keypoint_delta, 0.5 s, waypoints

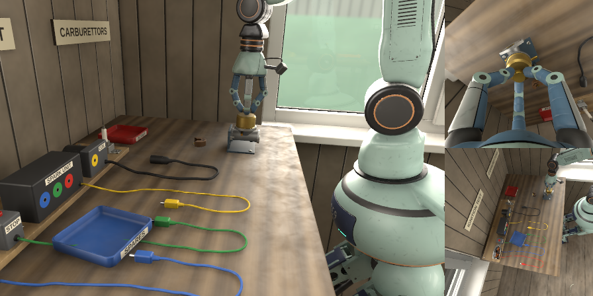R 76 210 863, -1 100 0, -91 -1 -41, 17, tips 0 -17 147, 15 8 146, -14 8 146. Base. Camera 325, 1 36 93, 100 -4 0

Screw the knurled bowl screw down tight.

R500500499482500469518500531t500514494i484491491m515489490
